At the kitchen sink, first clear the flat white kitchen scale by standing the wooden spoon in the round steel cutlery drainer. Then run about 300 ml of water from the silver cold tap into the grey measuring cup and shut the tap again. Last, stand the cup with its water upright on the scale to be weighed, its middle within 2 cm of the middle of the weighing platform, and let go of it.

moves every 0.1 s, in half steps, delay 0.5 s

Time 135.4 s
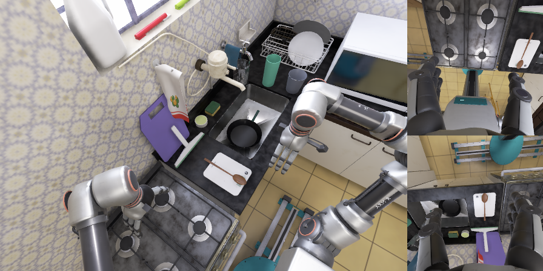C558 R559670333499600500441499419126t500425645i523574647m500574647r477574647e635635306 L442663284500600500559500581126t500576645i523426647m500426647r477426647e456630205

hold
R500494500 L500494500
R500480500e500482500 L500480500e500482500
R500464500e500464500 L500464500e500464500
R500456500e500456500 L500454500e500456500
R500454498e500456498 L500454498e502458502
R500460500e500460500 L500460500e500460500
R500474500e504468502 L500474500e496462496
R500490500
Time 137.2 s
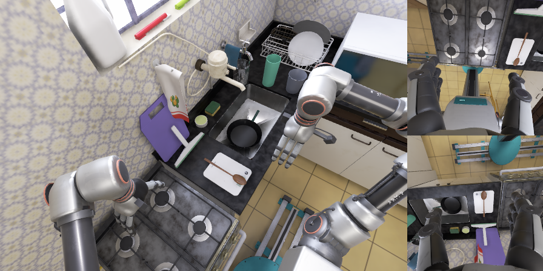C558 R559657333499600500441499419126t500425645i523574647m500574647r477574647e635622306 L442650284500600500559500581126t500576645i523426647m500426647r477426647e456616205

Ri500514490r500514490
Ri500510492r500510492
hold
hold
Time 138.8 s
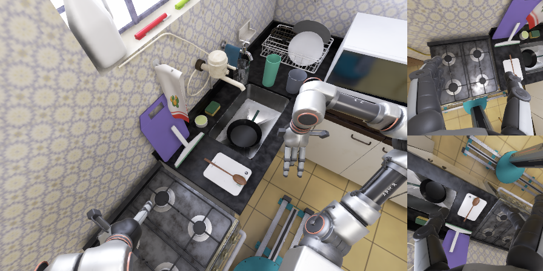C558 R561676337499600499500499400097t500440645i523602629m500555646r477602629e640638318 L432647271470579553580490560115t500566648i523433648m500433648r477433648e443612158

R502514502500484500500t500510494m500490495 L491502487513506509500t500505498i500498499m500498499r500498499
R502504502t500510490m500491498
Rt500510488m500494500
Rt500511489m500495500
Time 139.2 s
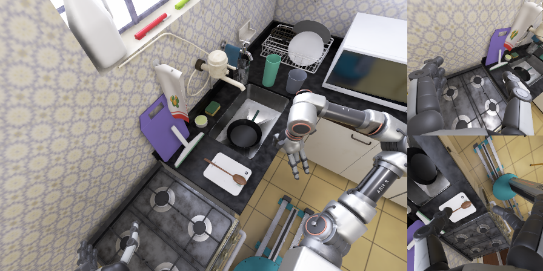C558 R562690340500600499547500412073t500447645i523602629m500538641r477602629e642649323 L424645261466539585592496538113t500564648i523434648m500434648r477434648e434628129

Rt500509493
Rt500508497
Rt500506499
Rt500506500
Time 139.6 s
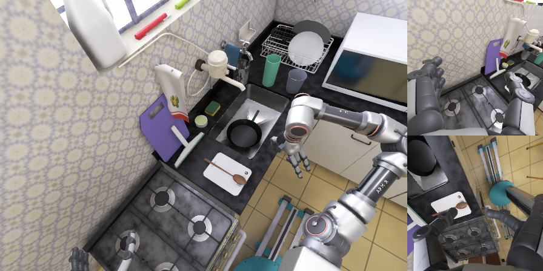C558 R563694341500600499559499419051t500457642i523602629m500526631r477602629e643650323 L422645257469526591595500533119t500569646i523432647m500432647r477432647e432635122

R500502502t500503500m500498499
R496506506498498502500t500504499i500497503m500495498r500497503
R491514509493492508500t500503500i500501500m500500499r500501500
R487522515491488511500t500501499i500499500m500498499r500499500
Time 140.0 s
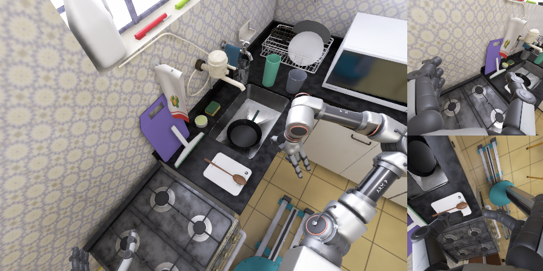C558 R563695341500600499559499419032t500471629i523602629m500520631r477602629e643650323 L422645257469526591594500533121t500570645i523431647m500431647r477431647e432635122

R480530521487484515500t500502500i500501499m500503501r500501499e498546524
R472540524485480517500i500502498m500502501r500502498e494560534
R462550527485476519500e487562537 L500500502
R450558527484470523500i500503497e479568541
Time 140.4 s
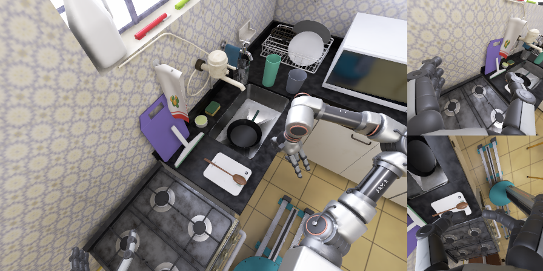C558 R563695341500600499559499419025t500476629i523602629m500519630r477602629e643651324 L422645257468526591594500533121t500570645i523431647m500431647r477431647e432635122

R438562526486466525500e467572546
R426566523488462525500e454574551
R415572516490458525500i500503497e440566554
R405574511494454524500
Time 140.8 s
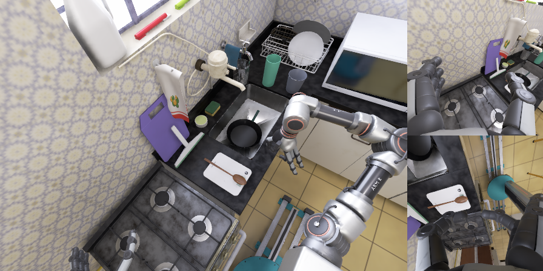C558 R558702345489599488569499427024t500478629i523600631m500519630r477600631e642661329 L422645257469526591595500533121t500570645i523431647m500431647r477431647e432635122

R397574505498450522500e416548552 Le500500500
R392572498503448520500e406536549
R390564496509446519500e399516545
R396562495513446515500e393502538
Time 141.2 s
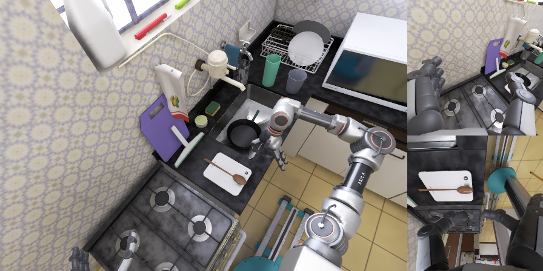C558 R544715351477593472585505448024t500478629i523600631m500520630r477601631e635677340 L422645257469526591594500533121t500570645i523431647m500431647r477431647e432635122

R404554497519446511500e394488531
R412548502523448510500e396474523 Le500500498
R423538511528450506500e401460515 Le500502498
R436526522530452504500e409452506
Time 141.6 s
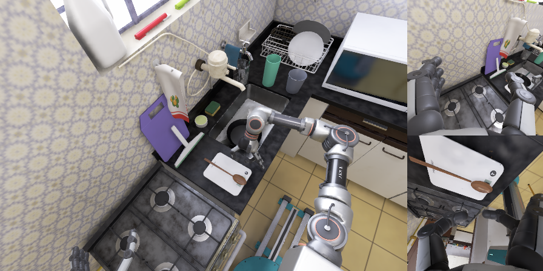C558 R522732352475588460597520483024t500478629i523600631m500520630r477601630e616688351 L422645258468526591594500533121t500570645i523431647m500431647r477431647e432634122

R446516530530456502500e416448500
R455506537530460498500e424446495
R467500542530464498500e439442490
R475494542528470498500e451452488
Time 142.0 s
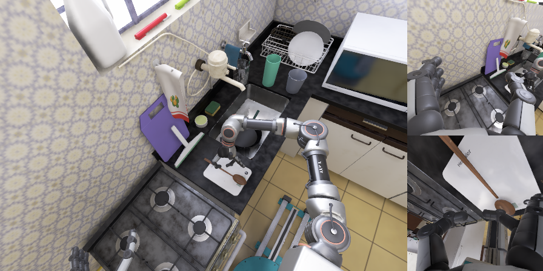C558 R500744351484591462592527527024t500478629i523600631m500520630r477601630e591686358 L422645258468526591594500533121t500570645i523431647m500431647r477431647e432634122

R481486539524476496500e461456487
R486486533520482495500e467462488
R490488525514486497500e479474490
R495492516508492499500e488486495
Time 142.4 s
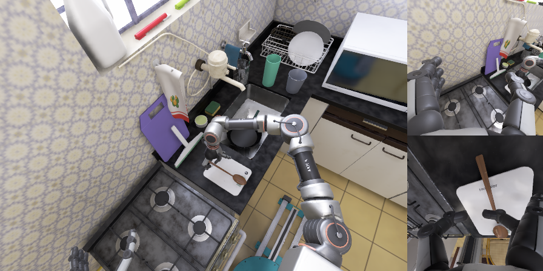C558 R488749358494598479576518562024t500478629i523600631m500520630r477601630e572674358 L422645258468526591594500533121t500570645i523431647m500431647r477431647e432634122

Re496492498
hold
hold
hold
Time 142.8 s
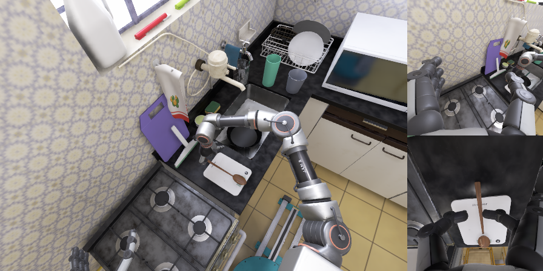C558 R483747367499600496562503578024t500478629i523600631m500520630r477601630e562665356 L422645257468526591594500533121t500570645i523431647m500431647r477431647e432634122

R498528504e498528506
R496556506e495554510
R496566506e497554508
R496560506
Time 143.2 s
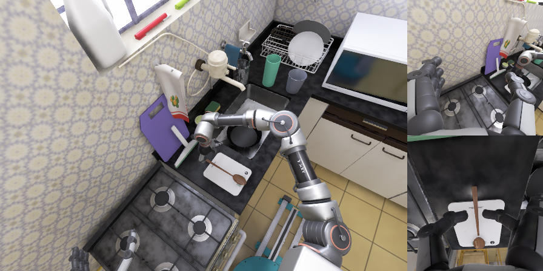C558 R483746369500600500560500580024t500478629i523600631m500520630r477601630e561663355 L422645258468526591594500533121t500570645i523431647m500431647r477431647e432634122

R498546502
R500532500
R500516500
hold
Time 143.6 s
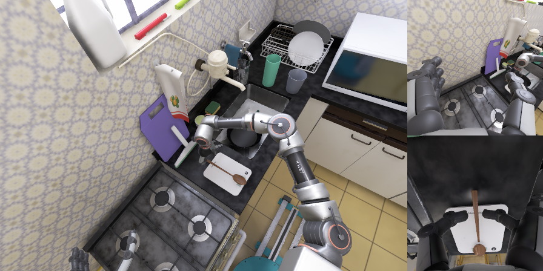C558 R482754370500600500560500580024t500478629i523600631m500520630r477601630e560669356 L422645257468526591594500533121t500570645i523431647m500431647r477431647e432634122

hold
hold
R500500498500498500500t500503500i500502498m500498500r500501499
Rt500505500m500495500
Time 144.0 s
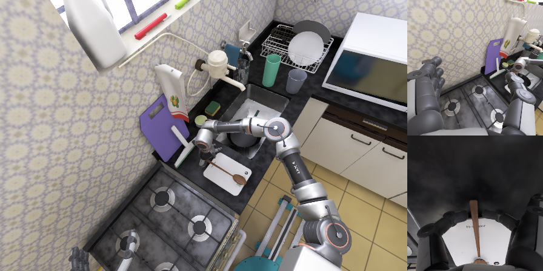C558 R482763370500600500560500580024t500478629i523600631m500520630r477601630e558675357 L422645257468526591594500533121t500570645i523431647m500431647r477431647e432634122

R500500500
Rt500504500m500495500r500502498
Rt500503500m500495500
Rt500503500m500495500
Rt500503500m500495500
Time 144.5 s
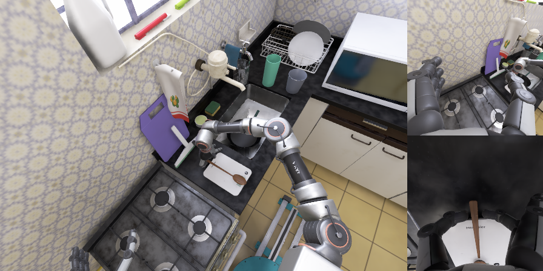C558 R482763370500600500559500581023t500479629i523600631m500520630r477601631e558676357 L422645258468526591594500533121t500570645i523431647m500431647r477431647e432634122

Rt500504500m500495500
Rt500499500m500499500
Rt500501499i500502498m500497498r500502498
Rt500502498i500499500m500495497r500499501
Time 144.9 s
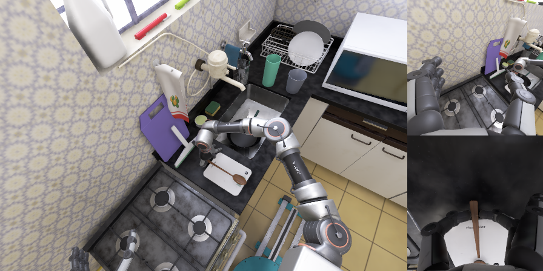C558 R482763370500600500559500581012t500484629i523599632m500514630r477600631e558676357 L422645258468526591594500533121t500570645i523431647m500431647r477431647e432634122

Ri500498501r500498502
Rt500503498i500498501m500495497r500497502
Rr500497502
Ri500502499m500494497r500498502
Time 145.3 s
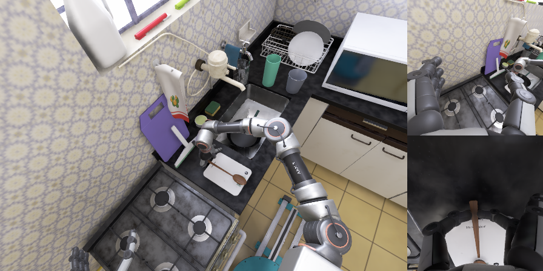C558 R482763370500600500559500581007t500486629i523599632m500511631r477600631e558676357 L422645257468526591594500533121t500570645i523431647m500431647r477431647e432634122

R500496500502500502500t500504498i500502499r500494504
R502478500507500509500i500501500m500493497r500493505
R502456498513500517500t500505497i500498502m500492496
R504442496514500523500i500497502r500493504
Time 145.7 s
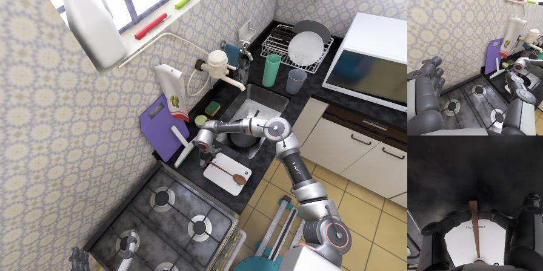C558 R482763370500600500559500581007t500485629i523594637m500510630r477598634e558676357 L422645257468526591594500533121t500570645i523431647m500431647r477431647e432634122

R506436496516500525500t500506497i500496502m500491495
R506428494520500527500r500494503
R507420492524500532500r500494503
R509418493524500534500r500494503e579474494
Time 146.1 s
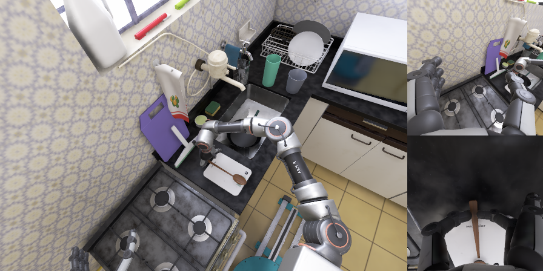C558 R482761370497600502559500581007t500485629i523594637m500510630r477592638e561674357 L421645258469526591594500533121t500570645i523431647m500431647r477431647e432634122

R511418491524500534500
R513424491526500534500
R515428491526500534500
R515434489526502534500r500498501
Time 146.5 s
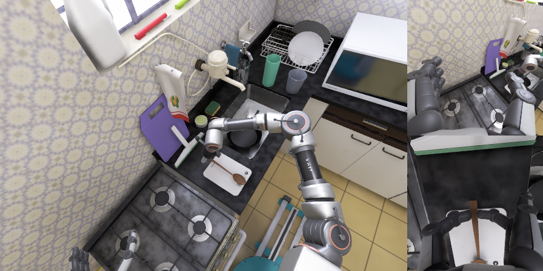C558 R482747370478596516559500581007t500485629i523586642m500510631r477585642e575668358 L422645258469526591595500533121t500570645i523431647m500431647r477431647e432634122

R515440489526502534500
R515444489526500536500
R515446487524500536500
R515438485524502532500
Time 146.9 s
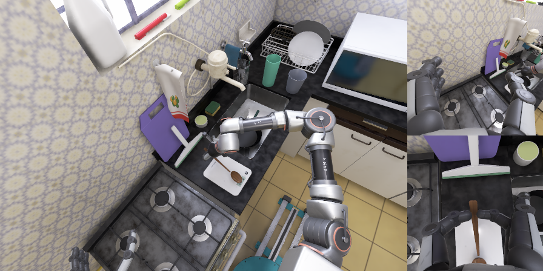C558 R484728368454582533559500581007t500485629i523584643m500510631r477579644e592664356 L422645257469526591595500533121t500570645i523431647m500431647r477431647e432634122

R515430481522504528500
R512416479517506521500e517490491
R508404478511508513500
R504398476508508507500
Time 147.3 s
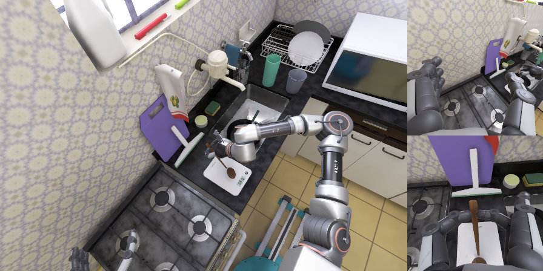C558 R487714366435559548559500581007t500485629i523584643m500510631r477578645e607669353 L422645257469526591595500533121t500570645i523431647m500431647r477431647e432634122

R502396476504508504500
R502392478502510504500
R502392476502510504500e474440494
R502396476504510502500e477436490
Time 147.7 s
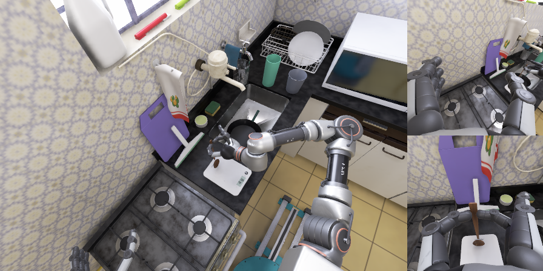C558 R490697362426536557561500579007t500485629i523584643m500510630r477578645e614671351 L422645258469526591595500533121t500570645i523431647m500431647r477431647e432634122

R504402478504510502500e477442488
R503422482502508502500e481454489
R501444488
R500470496502502502500
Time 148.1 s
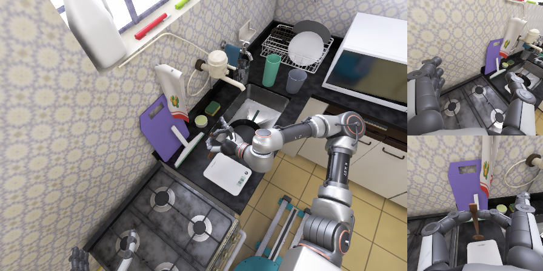C558 R491674357429530563566500575007t500485629i523584643m500510630r477578645e611662350 L422645258468526591594500533121t500570645i523431647m500431647r477431647e432634122

hold
hold
hold
hold
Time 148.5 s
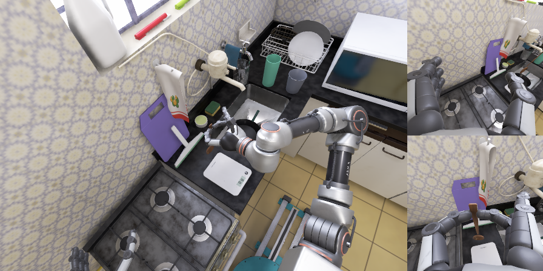C558 R492653352433528568571500570007t500485629i523584643m500510630r477578645e606650348 L422645257468526591594500533121t500570645i523431647m500431647r477431647e432634122

B500496499
B500489496
B500482493
B500475490
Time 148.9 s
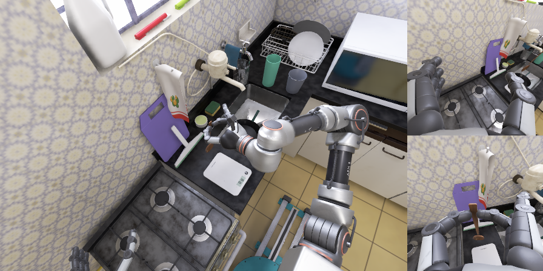C558 R492649352433527569572500570007t500485629i523584643m500510630r477578645e605648348 L422645258468526591594500533121t500570645i523431647m500431647r477431647e432634122

B500467487
B501461484
B502455482
B502449480
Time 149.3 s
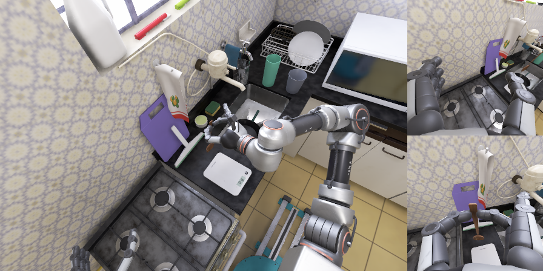C558 R493649353433527570572500569007t500485629i523584643m500510630r477578645e607648349 L422645259469526591595499532121t500570645i523431647m500431647r477431647e433634124

B503444479
B504441477
B505437475
B507434474
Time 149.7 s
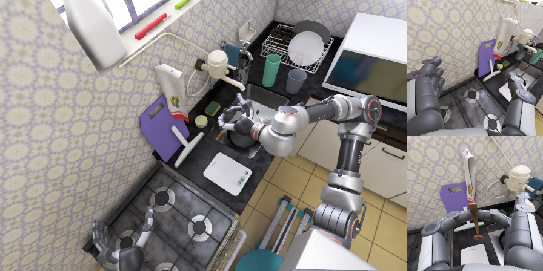C558 R508649367436527572575500566007t500485629i523584643m500510630r477578645e621648358 L433645276473526593596500528121t500570645i523431647m500431647r477431647e438634140

B509433474
B510432473
B512432473
B513432473
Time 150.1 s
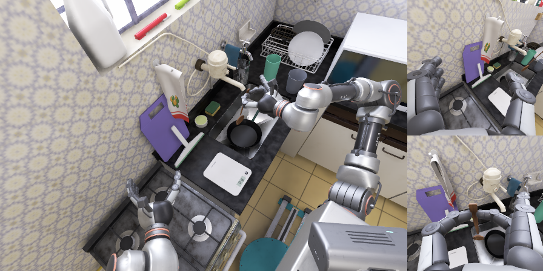C558 R533649390441527576579500561007t500485629i523584643m500510630r477578645e644648374 L452645304479526594598500522121t500570645i523431647m500431647r477431647e448634168

B513434474
B515437475
B516440476
B516444477
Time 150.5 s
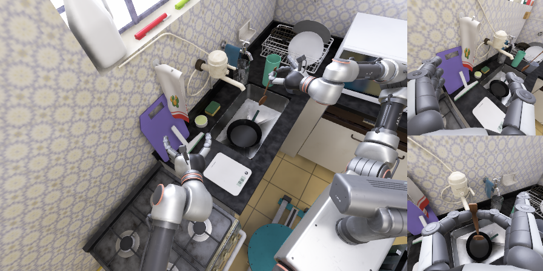C558 R564649418447527581584500554007t500485629i523584643m500510630r477578645e674648392 L476645339487526596599500514121t500570645i523431647m500431647r477431647e461634204

B515449479
B515454481
B514460483
B512466486
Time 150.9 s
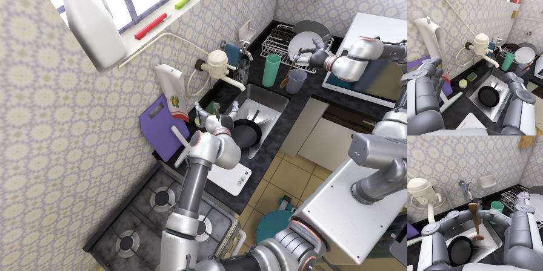C558 R595649445454527585588500547007t500485629i523584643m500510630r477578645e702648410 L502645373494526596600500506121t500570645i523431647m500431647r477431647e474634239

B510472488
B508478491
B504489494
hold
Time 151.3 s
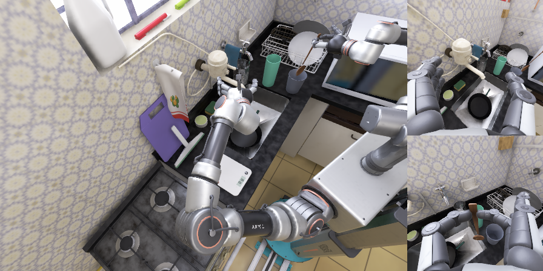C558 R620649466460527588591500542007t500485629i523584643m500510630r477578645e724648423 L522645400501526596600500499121t500570645i523431647m500431647r477431647e486634269

hold
Rm500492496
hold
hold
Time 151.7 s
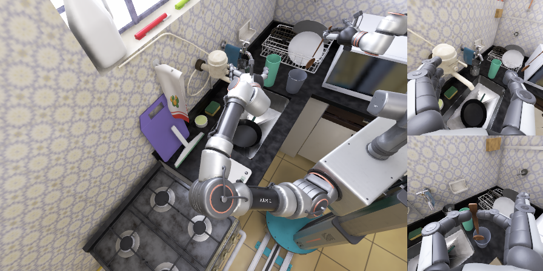C558 R634649477463527589592500538007t500485629i523584643m500510630r477578645e737648431 L534645416504526596600500495121t500570645i523431647m500431647r477431647e493634285

hold
hold
hold
hold
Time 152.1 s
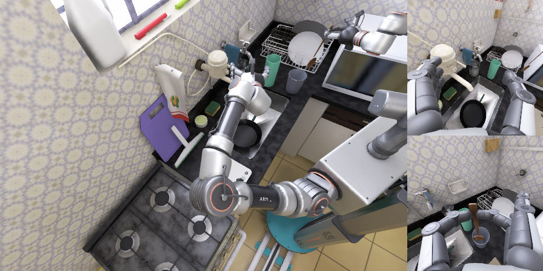C558 R634649476464527589593500538007t500485629i523584643m500510631r477578645e738648431 L533645415505526596600499495121t500570645i523431647m500431647r477431647e493634286

hold
hold
R483502515500498502500
R460502527498494506500
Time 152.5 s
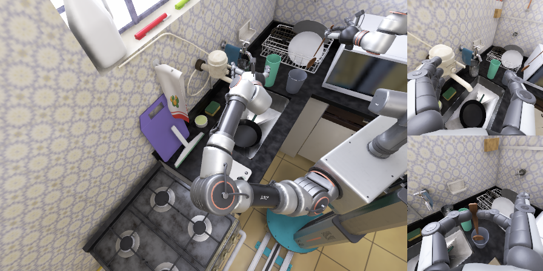C558 R635649477464527589593500538007t500485629i523584643m500510631r477578645e738648431 L535645416505526596600500495121t500570645i523431647m500431647r477431647e493634286

R441504538495492508500
R429506545495490508500
R420508552497488510500e448486526
R414506558497488512500e442486528
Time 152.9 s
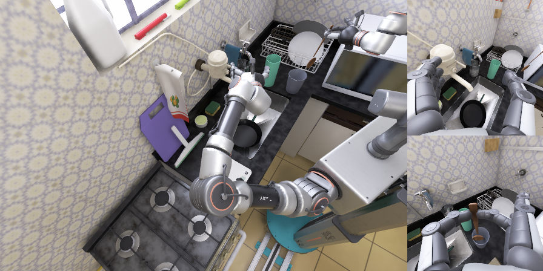C558 R635649477464527589593500538007t500485629i523584643m500510631r477578645e738648431 L534645416505526596600500495121t500570645i523431647m500431647r477431647e493634286

R412506560495486512500e438492530
R410508560495486512500e436498532
R412508560497486512500e434502529
R414508560497488510500
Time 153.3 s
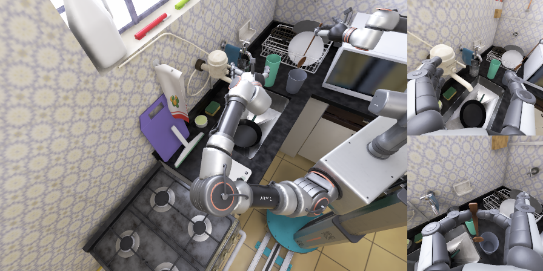C558 R623650485458528586590506542007t500485629i523584643m500510631r477578645e730646436 L534645416505526596600500495121t500570645i523431647m500431647r477431647e493634286

R418510558497488510500
R422510557497490510500
R426512557497490510500
R428514555497492508500e431514517
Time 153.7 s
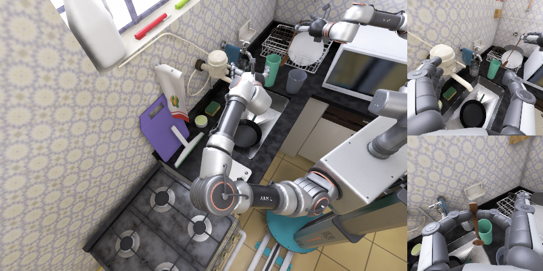C558 R603651498448527581585515550007t500486629i523584643m500510631r477578645e716643442 L534645416505526596600500495121t500570645i523431647m500431647r477431647e493634286

R432516553500494506500e431512513
R438518552500494506500
R444520550
R450524549
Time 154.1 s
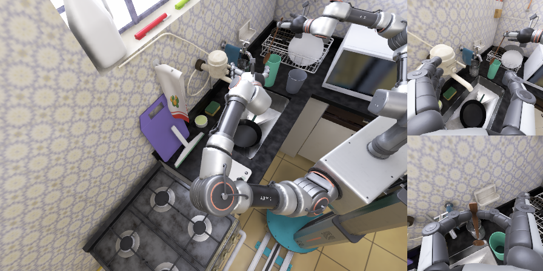C558 R586653510440526576580521556007t500486629i523584643m500510631r477578645e700645448 L534645416505526596600500495121t500570645i523431647m500431647r477431647e493634286

R455526547
R457524545500500502500
R465518536
R474514526
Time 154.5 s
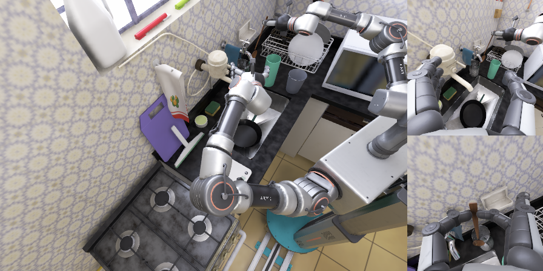C558 R568657523434524572575527560007t500486629i523584643m500510631r477578645e684649452 L534645416505526596600500495121t500570645i523431647m500431647r477431647e493634286

R487506515
hold
R502498500
hold
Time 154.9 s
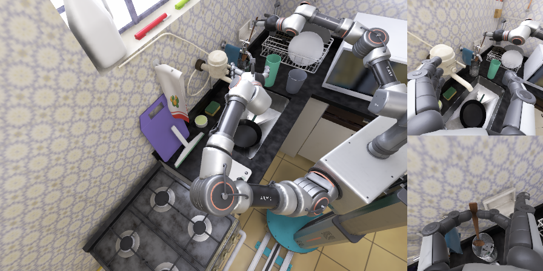C558 R558663534434524571575528560007t500486629i523584643m500510631r477578645e670656453 L534645416505526596600500495121t500570645i523431647m500431647r477431647e493634286

R500502502
R491516507
R487534513498498498500
R489548513
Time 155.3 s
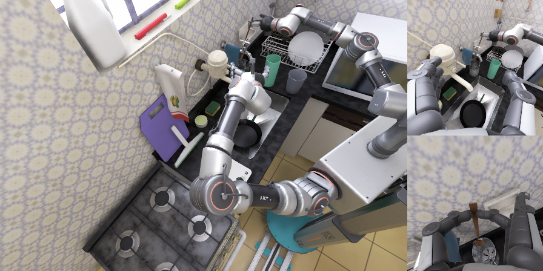C558 R554665537434524571575528560007t500486629i523584643m500510631r477578645e664659453 L534645416505526596600500495121t500570645i523431647m500431647r477431647e493634286

R491558509498500498500
R496562504498500498500
R500562500496498498500
R502564500496498498500
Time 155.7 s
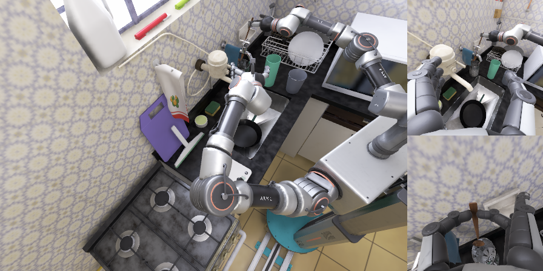C558 R554666538434523571575528560007t500486629i523584643m500510631r477578645e663660453 L534645416505526596600500495121t500570645i523431647m500431647r477431647e493634286

R500562500496498498500
R498562500496498496500
R500558500496498496500
R500556500494498498500
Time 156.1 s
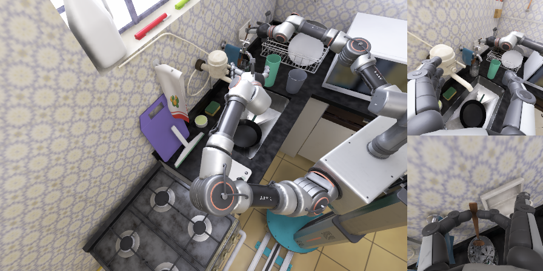C558 R552679540434526570575527561007t500486629i523584643m500510631r477578645e660666454 L534645416505526596600500495121t500570645i523431647m500431647r477431647e493634286

R500552500494500498500
R500548500496500498500
R500540500498498498500
R500522500
